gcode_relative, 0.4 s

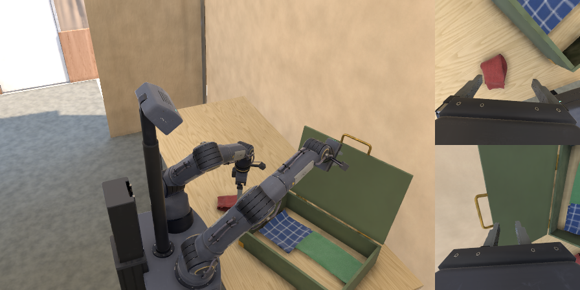R 651 -101 472, 73 34 -60, -55 -23 -80, 34. L 386 171 166, -1 1 -100, -51 -86 -1, 110. Base. Camera -186 -1040 1387, 28 76 -59, 94 -35 0

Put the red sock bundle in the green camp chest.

T1 G91 G1 X57.6 Y19.0 Z40.7 A3.7 B-9.7 C-0.7 S33.7
T2 G91 G1 X-11.0 Y44.8 Z-42.3 A-0.9 B-0.2 C7.0 S109.7
